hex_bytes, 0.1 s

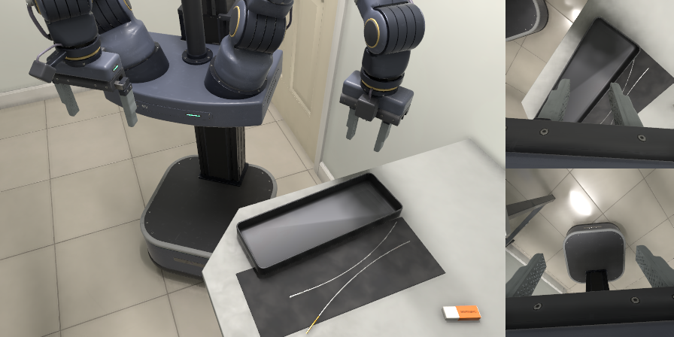R -281 490 605, 0 100 0, -97 0 26, 110. L 211 540 590, 0 100 1, 81 0 -59, 47. Camera 731, 0 73 69, 100 0 0

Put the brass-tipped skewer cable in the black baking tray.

8008008008008008000007DD8E58C87FA8048CCAED
